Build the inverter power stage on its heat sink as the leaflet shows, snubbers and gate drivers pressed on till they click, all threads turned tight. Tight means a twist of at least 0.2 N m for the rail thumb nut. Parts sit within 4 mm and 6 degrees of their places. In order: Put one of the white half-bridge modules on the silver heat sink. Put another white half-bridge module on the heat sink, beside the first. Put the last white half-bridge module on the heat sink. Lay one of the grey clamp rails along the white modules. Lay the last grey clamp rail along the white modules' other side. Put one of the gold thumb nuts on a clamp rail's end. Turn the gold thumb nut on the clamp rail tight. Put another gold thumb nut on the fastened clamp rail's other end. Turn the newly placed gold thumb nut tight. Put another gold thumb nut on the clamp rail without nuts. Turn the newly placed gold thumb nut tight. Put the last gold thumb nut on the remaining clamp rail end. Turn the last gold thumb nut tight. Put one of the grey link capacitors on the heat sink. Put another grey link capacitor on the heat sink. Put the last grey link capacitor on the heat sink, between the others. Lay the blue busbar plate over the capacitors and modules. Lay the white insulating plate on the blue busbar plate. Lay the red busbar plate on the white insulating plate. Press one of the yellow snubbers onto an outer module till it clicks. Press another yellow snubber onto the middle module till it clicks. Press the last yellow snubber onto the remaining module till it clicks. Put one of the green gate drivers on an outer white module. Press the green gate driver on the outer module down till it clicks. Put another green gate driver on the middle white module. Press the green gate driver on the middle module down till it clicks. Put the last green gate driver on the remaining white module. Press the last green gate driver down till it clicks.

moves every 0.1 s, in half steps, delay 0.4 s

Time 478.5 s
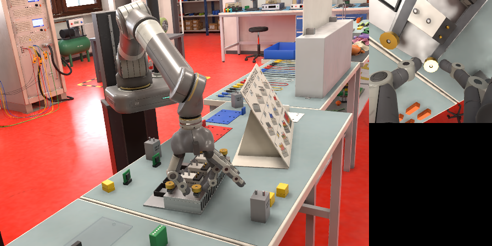C519 R498630494500600500599500515033t500471676i530623659m500527678r470620660e460523578

R562430479488456497500t500495500
R592442468484438494500r500504497
R608462462482426491500i500503497
R612490459482422488500r500502498
R610512458484424484500
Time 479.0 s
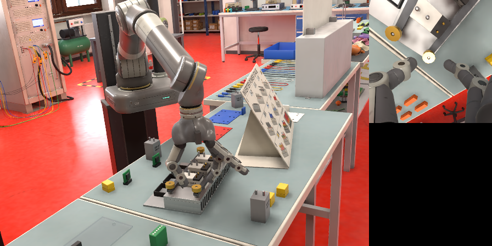C519 R503619493502600497596499527053t500460676i530623659m500537678r470622660e461520580

R588530465487438487500
R557544476491460489500
R529536488496480492500
R508516496498494496500
R501502498
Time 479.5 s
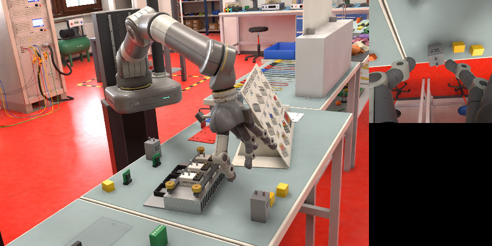C519 R532614482518598488556500583055t500460676i530622659m500538678r470625657e470537574

hold
Rt500501500m500499500
R500516500
R502540501
R502556501
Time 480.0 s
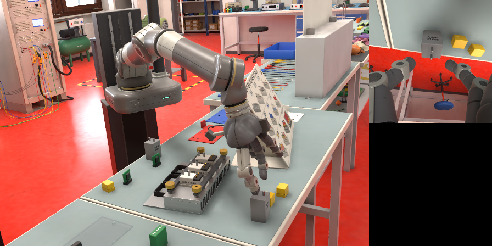C519 R538620480524596488544500590055t500460676i530622659m500538678r470624657e472542573

R499556502
R497536501
hold
R500502500
Rt500501500i500502498m500499500
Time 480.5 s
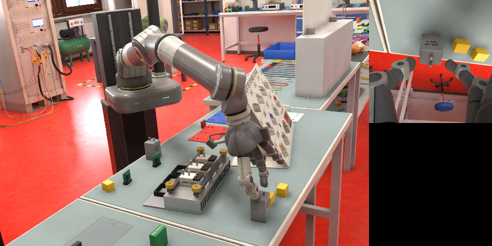C519 R538629480524596488544500590054t500460676i530622659m500537678r470624657e471545571

Rt500505500m500495500
Rm500495500
Rt500505500i500503497m500495500
Rt500505500m500495500
Rt500505500m500500499
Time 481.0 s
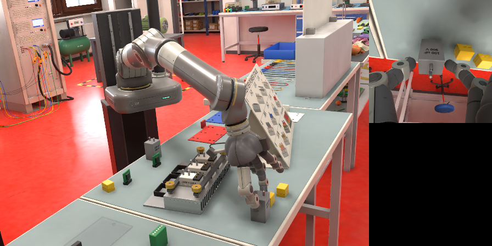C519 R538632480524596488544500590051t500462676i530622660m500536678r470624657e471546571

Rt500505499i500503497m500492498
Rt500513496i500500499m500478493r500494505
Rt500521493i500496503m500465487r500493506
Rt500523492i500494505m500463485r500492506
Rt500524492i500495504m500463485r500492506
Ri500496503r500492506
Rr500492505
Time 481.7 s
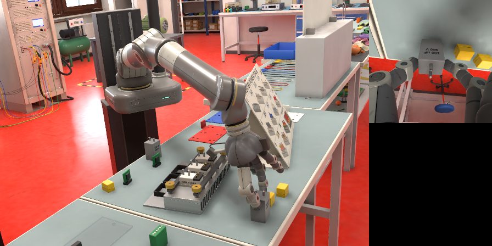C519 R538632480524596488544500590040t500468676i530618663m500531678r470621660e471546571

Ri500497502r500492505
R495482504r500492505
R487458508r500492505
R468438519i500499501r500492504
R446436534501498498500
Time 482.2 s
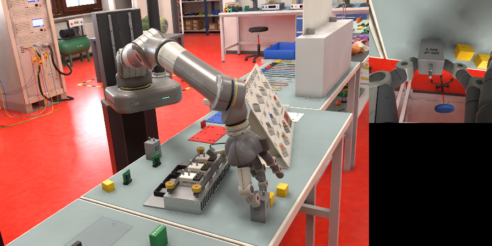C519 R538632480524596488544500590039t500468676i530610669m500531678r470609669e471546571

R428436546r500496502
R414438556500498500500r500496501
R406442565502498501500
R400450570
R395458570502496501500
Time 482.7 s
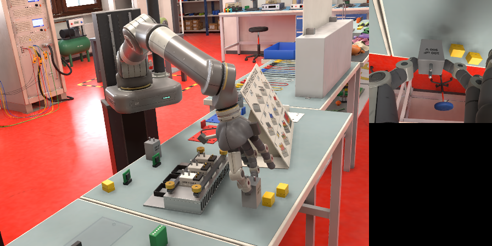C519 R529619486524596488544500590039t500468676i530607671m500531678r470598675e459526576

R394468571
R393482570
R394504568503498499500
R400530563
R419564549503498502500
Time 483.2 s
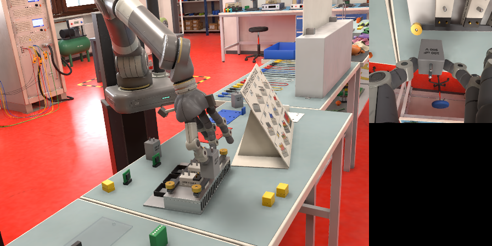C519 R502606504524596487542501591039t500468676i530606672m500531678r470594676e437501594

R444584533
R471582514
R489560505
R499528502
R499506502500500500500
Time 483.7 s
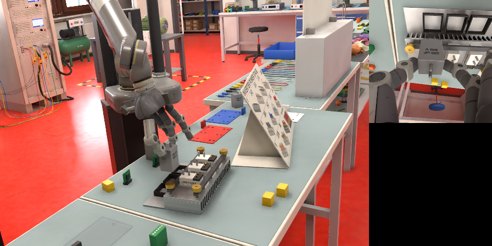C519 R476614520524596488540501592039t500468676i530606672m500531678r470594676e425495603

hold
R500498500
hold
hold
hold
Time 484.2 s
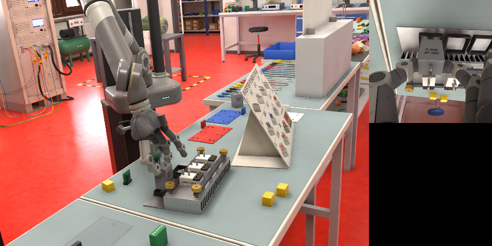C519 R473625522524596489540500592039t500468676i530606672m500531678r470594676e423498600

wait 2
R501502498500498500500
R499506497500496500500
R499508497
R498510499
R500510500
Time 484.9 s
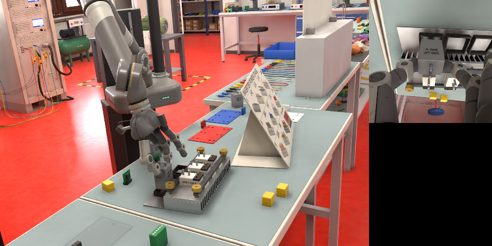C519 R473625521524596489540500592039t500468676i530606672m500531678r470594676e423498599

R500510500
R499508502
R499508502
R500510500
R500510500
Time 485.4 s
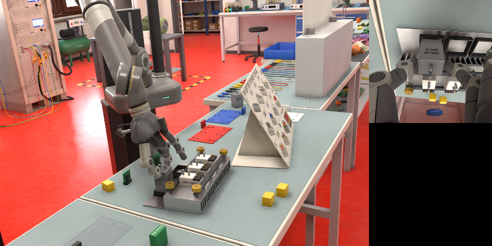C519 R473628521524596490539500592039t500468676i530606672m500531678r470594676e423500598

R500506500
hold
hold
Rt500516495m500475492
R500504500t500504499i500501500m500494499
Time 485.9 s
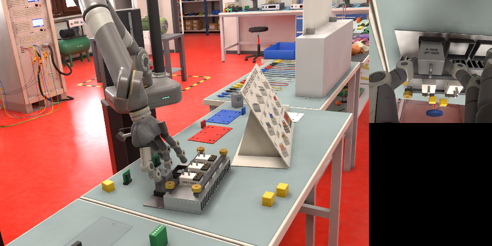C519 R473631521524596489539500592039t500468676i530606672m500531678r470594676e423501597

Rt500499500m500501500
Rt500498500m500502500
Rt500497500i500500501m500503500
Rt500496500i500500501
Ri500501499m500502500r500504498
Ri500508494r500512494
Ri500512492r500516492
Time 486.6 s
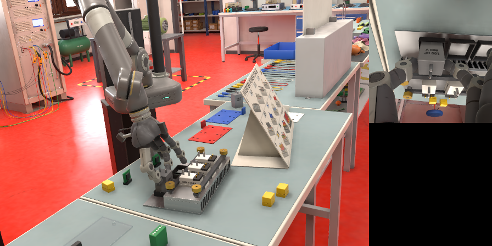C519 R473631521524596490539500592045t500465676i530607671m500534678r470594676e423501596

R500498500t500499500i500513490r500519488
R500488500i500511491r500514491
R500464500i500508493r500511492
R499442512501500503500t500497500m500503500r500507495
R494428542503504509500r500506495
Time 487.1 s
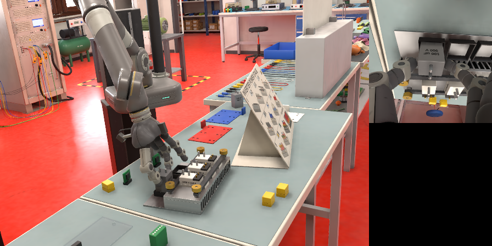C519 R473631521524596490539500592050t500462676i530616664m500536678r470610668e423501596

R490430575507506514500i500501499
R487448602510508521500
R484468617512510525500
R482482623514512526500
R481492625517512526500
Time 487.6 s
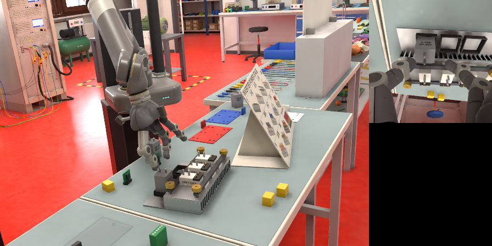C519 R472616530518598491541501591055t500460676i530624657m500538678r470623658e427490609

R481500625517512526500
R482508623517512526500
R482518620518512524500
R482528606517510521500
R488538576513506516500
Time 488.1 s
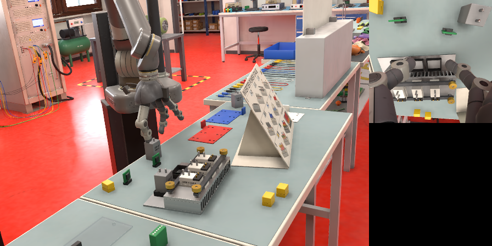C519 R467611564495600502551501586055t500460676i530624657m500538678r470624657e439479632

R493538546508504510500
R498522521
hold
R499500502502500501500
hold
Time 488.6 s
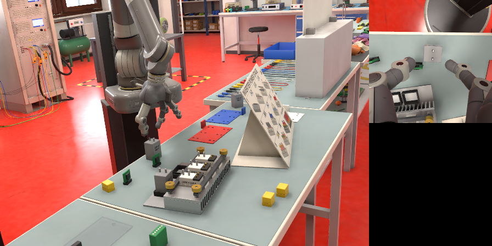C519 R462619588479597514557501582055t500460676i530624657m500538678r470624657e443478635

hold
R497526498501500498500t500501500m500499500
R495550497
R495556497
R499546502
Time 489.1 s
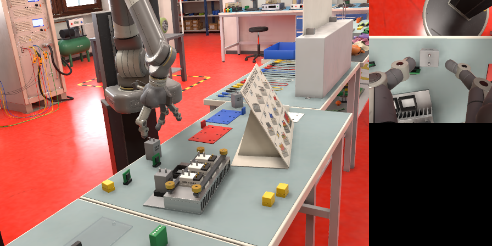C519 R462620589478596515557501582055t500460676i530624657m500538678r470624657e443478634

R501526503
hold
R500500500
Rt500504500m500496500
Rm500495500
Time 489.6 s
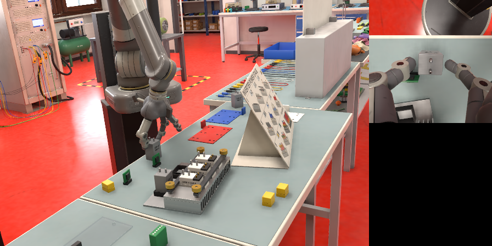C519 R462632589478596516557500582054t500460676i530624657m500538678r470624657e442483621

Rt500505500m500495500
Rt500505500m500495500
Rt500505500m500495500
Rt500501500m500499500
Rt500508498i500497503m500486496r500497503
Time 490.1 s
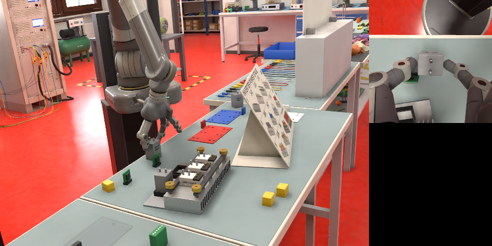C519 R462632589478596515557500582046t500464676i530624657m500533678r470624657e442483621

Rt500517495i500493506m500473491r500494505
Rt500524492i500493506m500464486r500493506
Ri500492506m500466486r500492506
Rt500525492i500492506m500465486r500492506
Ri500492506r500492506
Ri500492505r500492505
